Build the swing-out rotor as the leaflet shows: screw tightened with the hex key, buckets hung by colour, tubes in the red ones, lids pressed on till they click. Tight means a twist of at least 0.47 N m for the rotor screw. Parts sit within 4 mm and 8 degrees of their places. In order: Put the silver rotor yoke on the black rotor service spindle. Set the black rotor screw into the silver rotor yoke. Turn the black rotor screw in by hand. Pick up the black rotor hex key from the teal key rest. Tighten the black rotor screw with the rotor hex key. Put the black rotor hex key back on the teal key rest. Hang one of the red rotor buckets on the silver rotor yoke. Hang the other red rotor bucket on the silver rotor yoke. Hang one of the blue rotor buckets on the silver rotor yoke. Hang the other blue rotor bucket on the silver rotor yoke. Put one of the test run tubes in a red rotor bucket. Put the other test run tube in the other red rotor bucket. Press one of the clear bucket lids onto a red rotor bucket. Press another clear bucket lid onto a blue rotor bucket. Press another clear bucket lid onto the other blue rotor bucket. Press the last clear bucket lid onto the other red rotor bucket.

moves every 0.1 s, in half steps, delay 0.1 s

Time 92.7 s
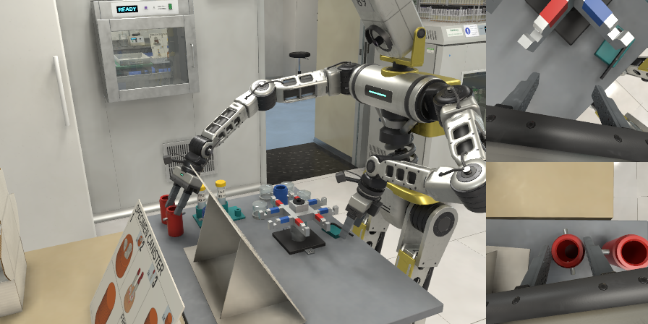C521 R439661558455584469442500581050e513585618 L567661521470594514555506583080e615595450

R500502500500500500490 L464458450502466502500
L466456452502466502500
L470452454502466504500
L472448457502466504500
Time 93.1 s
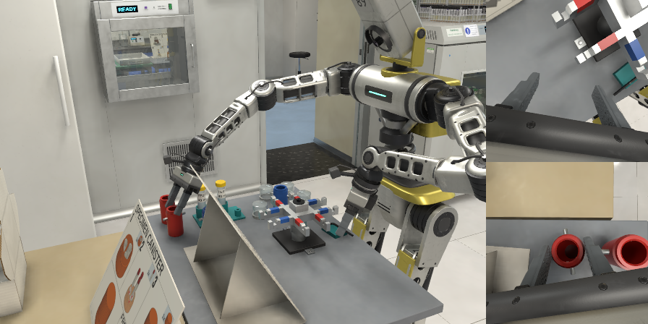C521 R439661558455584468442500581050e513585618 L560651511464593507532505595080e619589448

L474446459502466502500
L478446459502464502500
L482446461502464504500
L488448463502466504500
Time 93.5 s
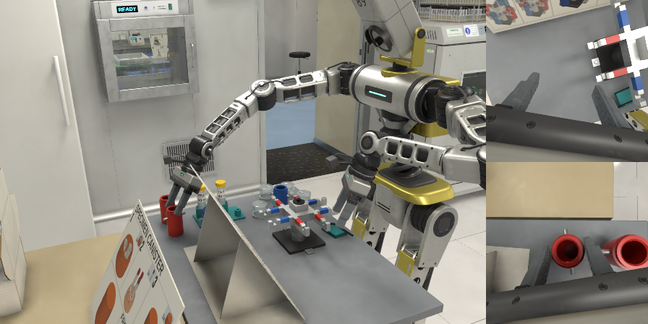C521 R439661558455584468442500581050e513585618 L555639502461592499505503600080e622584447

L494452460502466502500
L500458454502466502500e522476497
L507468446502466504500e536478498
L515476443500466504500e544486498
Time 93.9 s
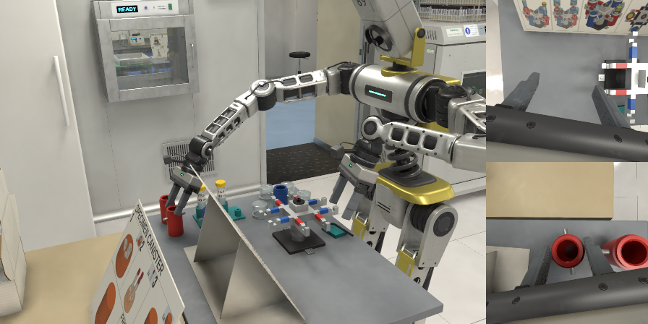C521 R439661558455584468442500581050e513585618 L555630491461591490478501598080e627579446

L523482445502468502500e548486500
L524484451502472502500
L520488467500480502500
L515492481500486500500
